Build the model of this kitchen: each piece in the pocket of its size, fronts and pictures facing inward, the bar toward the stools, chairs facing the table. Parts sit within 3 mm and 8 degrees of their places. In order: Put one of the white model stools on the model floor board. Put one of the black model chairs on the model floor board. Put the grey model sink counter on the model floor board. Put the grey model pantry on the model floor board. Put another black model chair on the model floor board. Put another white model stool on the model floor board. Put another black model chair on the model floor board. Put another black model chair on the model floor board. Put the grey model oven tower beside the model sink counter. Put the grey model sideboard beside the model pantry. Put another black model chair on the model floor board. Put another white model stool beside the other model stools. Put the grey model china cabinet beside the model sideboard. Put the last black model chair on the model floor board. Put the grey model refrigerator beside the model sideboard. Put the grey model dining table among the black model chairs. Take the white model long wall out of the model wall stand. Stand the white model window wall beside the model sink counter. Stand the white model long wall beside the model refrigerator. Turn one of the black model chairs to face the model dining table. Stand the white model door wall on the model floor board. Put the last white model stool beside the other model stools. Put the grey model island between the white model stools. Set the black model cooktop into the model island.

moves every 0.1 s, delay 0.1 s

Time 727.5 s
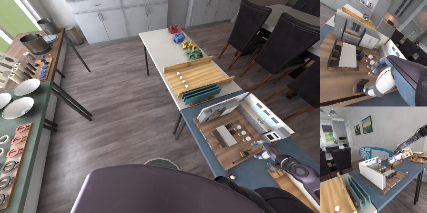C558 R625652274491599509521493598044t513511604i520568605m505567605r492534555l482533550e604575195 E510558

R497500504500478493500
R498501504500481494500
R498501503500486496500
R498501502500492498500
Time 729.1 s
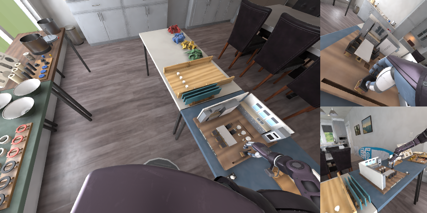C558 R624663275498600506480493598018t513524604i520555605m505555605r492534555l482533550e599590202 E510558

Rt500502501i500497501m500496501r500500501
Rt500504500
Rt500504500i500496500m500495500
Rt500505500i500494500m500494500
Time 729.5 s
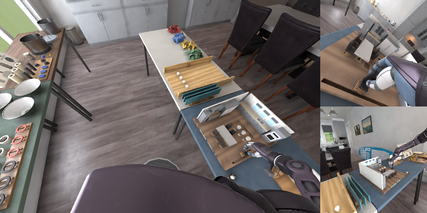C558 R624663275498600506480493598012t513527604i520552606m505551606r492534556l482532550e599590202 E510558

Ri500494500m500495500
Rt500504500i500494500m500495500
Ri500494500m500495500
Rt500505498i499497498m500498498r500500499
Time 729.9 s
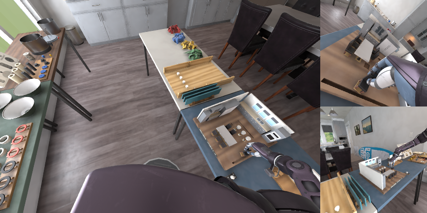C558 R624663275498600506480493598003t513530605i520547606m505546606r492534556l482532550e600590202 E510558

Rt501510496i498496497m499496497r500500498l501501498
R499499500t501515494i498495497m499495496r500500497
R499490501t501513495i499495498
R499480501t501512496r500500498l500500498
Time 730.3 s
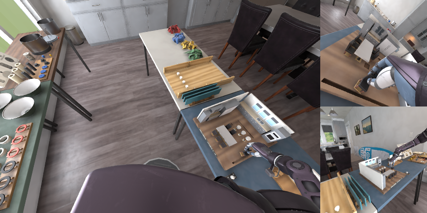C558 R624663275498600506481493598001t513532604i520546605m505545605r492534554l482533548e599590202 E510558

R499471500r500500498e510477492
R499466500r500500498l500500498e510473491
R498470501
R499478501i498494498r500500498l500501498
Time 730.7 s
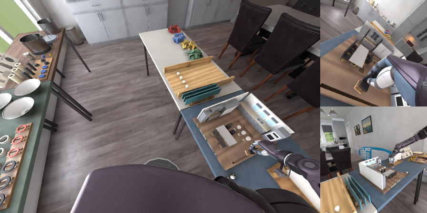C558 R624650275499600507480493598001t513532604i520546605m505545605r492534551l482533546e603581198 E510558

R499489501
R499496501
Rr500501498l500501498
hold
B501500500
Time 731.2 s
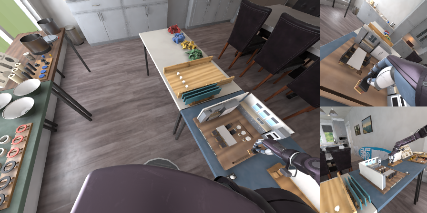C558 R624646275499600506480493598001t513532604i519546606m505545605r492534549l482535544e604577197 E510558

B510501500
Rr499501499 B524503500
B537505500
B541505500
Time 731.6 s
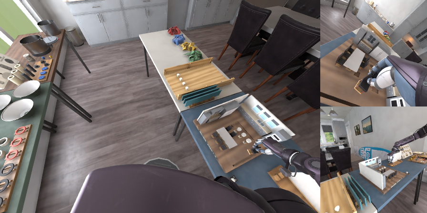C558 R624646277498600507481493598001t513532604i519546606m505545605r492535548l482535543e604577197 E510558

B535504500
B520502500
hold
hold
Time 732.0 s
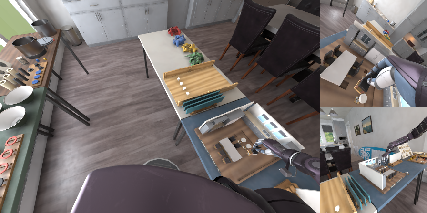C559 R624646274498600506480494598001t513532604i519546606m505545605r491535547l482535543e604577194 E510558

hold
hold
hold
R499500502
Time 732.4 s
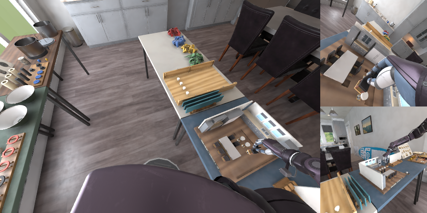C558 R624646275498600507480493598001t513532604i519546606m505545605r491535547l482535543e604577197 E510558

hold
hold
hold
hold
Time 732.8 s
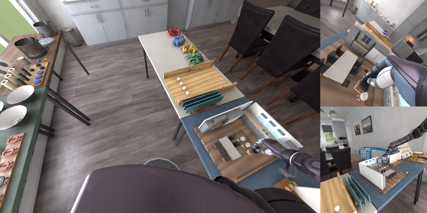C558 R624646275498600506480493598001t513532604i519546606m505545605r491535547l482535543e604577197 E510558

R499493503500506500500t500511496m500495498r500501499
R498487506500514500500e501491494
R496488508499522500500e496499492
R496493509500528500500e490512491
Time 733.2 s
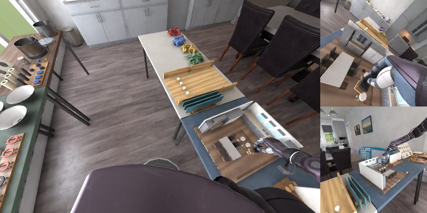C558 R624643277499600506494494600001t512532604i519546605m505546605r491536547l482535543e604575195 E510558

R496496508501532500500e483526491
R496498506500533500500e476539494
R497499504500534499500
R497500502500533499500
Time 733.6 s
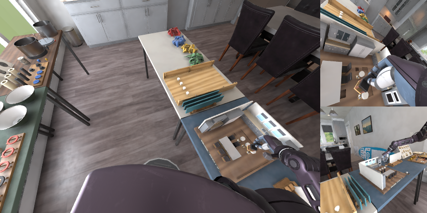C558 R623642279502600506539494592001t512532604i519546605m505546605r491536547l482535543e597585192 E510558

R495500499500533500500
R494501496500533500500e476531511
R493504494500532500500e478527513
R492507493500530500500e476527515
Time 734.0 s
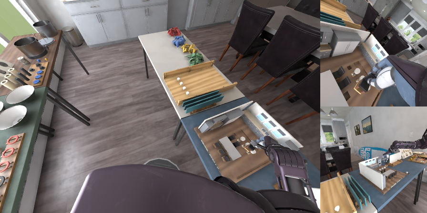C558 R621642278505600505578493563001t512532604i519546605m505546605r491536547l482535543e585602195 E510558

R493513494499524500500e478523513
R495520496499516499500
R497528498499508500500
R498533499e483512505
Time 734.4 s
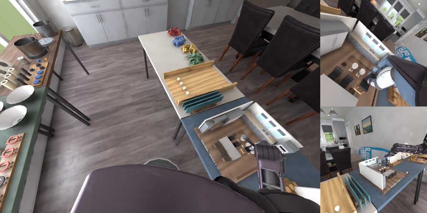C558 R619648276506600503593493536001t512532604i519546605m505546605r491536547l482535543e576612200 E510558

R499531500
R499525500
R499515500
hold
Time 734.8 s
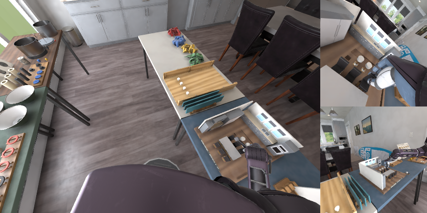C558 R619661275505600502593494535001t512532604i519546605m505546605r491536547l482535543e571615202 E510558

hold
hold
R498501500500497497500
R498502500500495495500
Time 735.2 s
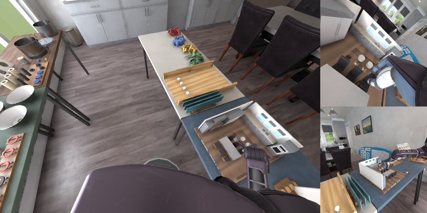C558 R619661276506600503593493536001t512532604i519546605m505546605r491536547l482535543e570616202 E510558

R498504500
R499505501
R499505501
R500503501
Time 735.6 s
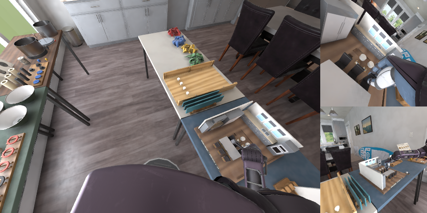C558 R619663276510599503591490540001t512532604i519546605m505546605r491536547l482535543e569616201 E510558

R500503500
R500503500
hold
hold
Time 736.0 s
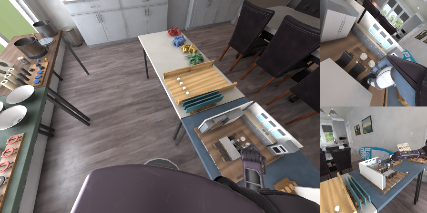C558 R619665275510599503591490540001t512532604i519546605m505546605r491536547l482535543e569616201 E510558

hold
R499501501t500506499i500497499m500497499
R499503500t500499500i500499500m500499500
Rt500498500i500502500m500502500
Rt500496500i500504500m500504500
Rt500496500i500505500m500505500
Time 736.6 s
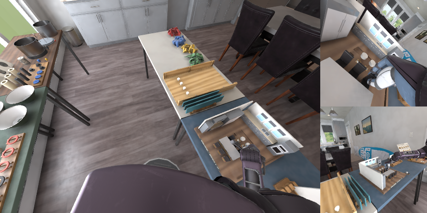C558 R619665275510599503591490540004t512530604i519547606m505547606r491536547l482535543e568616202 E510558

R500500501t500497500i500505500m500505500r500500501l500500501
Rr500499503l500499503
Rt500498500i500503500m500504500
Rt500498500r500498505l501498504
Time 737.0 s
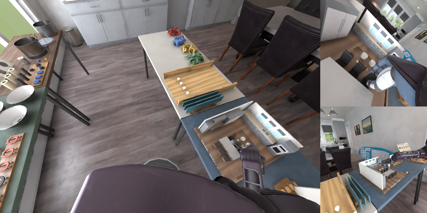C558 R619665275510599503591490540013t512526604i519552606m505552606r491536548l482535544e568616202 E510558

Rr500500503l500500503
Rr500500503
Rr500500503l500500501
Rr500500502l500500501
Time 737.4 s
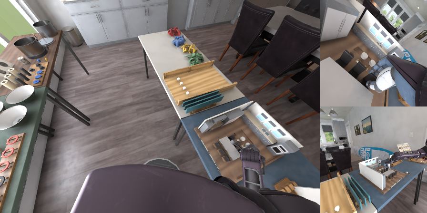C558 R619665275510599503591490540017t512525604i519554606m505555606r491535553l481534548e568616202 E510558

hold
Rr500500501l501500501
hold
R499494500
R499482500
R499473501l500499501
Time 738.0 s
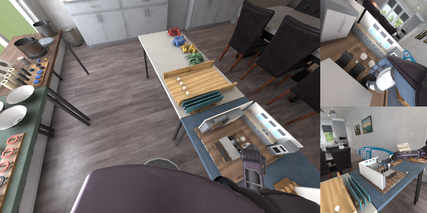C558 R619664275510599503591490540017t512525604i519554606m505555606r491534555l482533549e568616201 E510558

R499471501
R499474506499496501500
R500477516499489502500
R500477527499482502500e533483508
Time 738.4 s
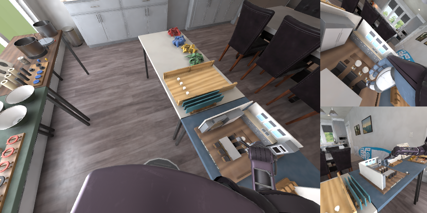C558 R619652277509600503590491543017t512525604i519554606m505555606r492534555l482533550e572614200 E510558

R498470536499474503500
R496468535499473503500
R495473527499478502500
R495481517499485502500
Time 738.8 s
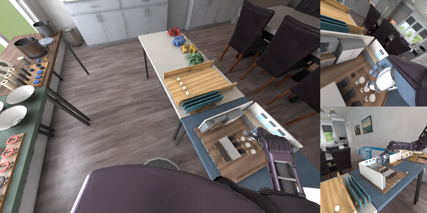C558 R618640290504600503570495572017t512525604i519554606m505555606r492534555l482533550e587605205 E510558

R496490508500493501500
hold
hold
hold
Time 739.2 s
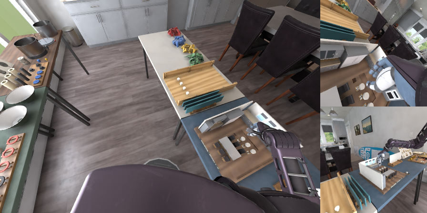C558 R617637293503600503563496578017t512525604i519554606m505555606r492534555l482533550e593601207 E510558

hold
hold
R499501501
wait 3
B500498498
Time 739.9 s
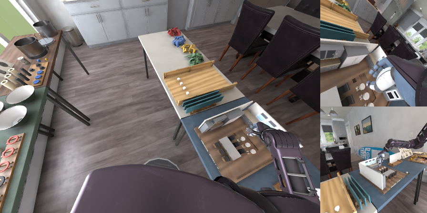C558 R617637294503600503563496578017t512525604i519554606m505555606r492534555l482533550e593601207 E510558

B499491489
R500500500 B498481476
B497471463
B496463453
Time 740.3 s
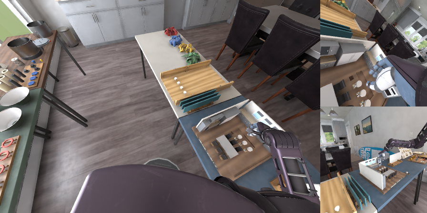C558 R618637293503600503563495578017t512525604i519554606m505555606r492534555l482533550e594601206 E510558

B494455444
B493449436
B492446432
B492446431
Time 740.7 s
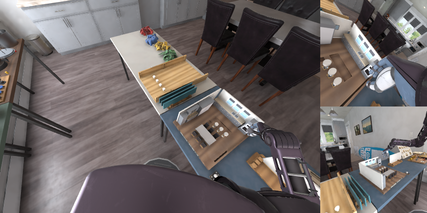C558 R618637293503600503563496578017t512525604i519554606m505555606r492534555l482533550e593601206 E510558

B493447432
B493450436
B494454443
B495461451
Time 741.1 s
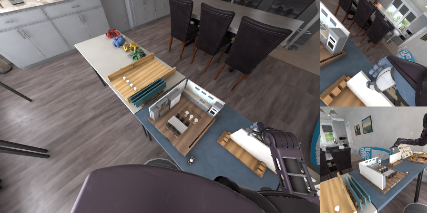C558 R617637294503600504563496578017t512525604i519554606m505555606r492534555l482533550e592601207 E510558

B497470462
B498479474
B499490488
hold
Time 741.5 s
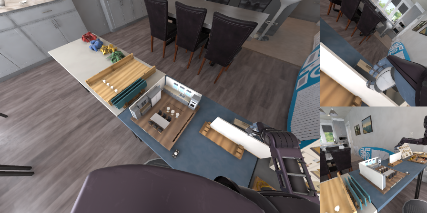C558 R616637294502600504563496578017t512525604i519554606m505555606r492534555l482533550e591601208 E510558

hold
hold
hold
hold
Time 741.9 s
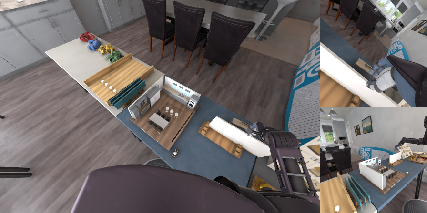C558 R617637294503600504563495578017t512525604i519554606m505555606r492534555l482533550e593601207 E510558

hold
hold
R498507502
R498515503500499500500
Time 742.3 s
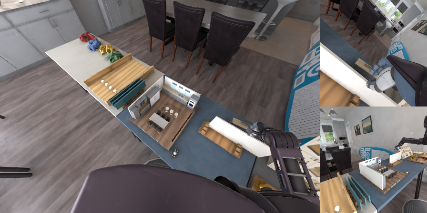C558 R617637294503600504563496578017t512525604i519554606m505555606r492534555l482533550e593601207 E510558

R499515503
R499512501
R499511500
R499511500
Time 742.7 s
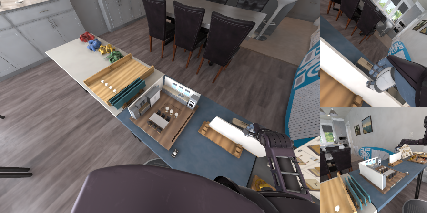C558 R617643294503600504562496578017t512525604i519554606m505555606r492534555l482533550e591603208 E510558

R499511501
R499510501
R499506500
hold
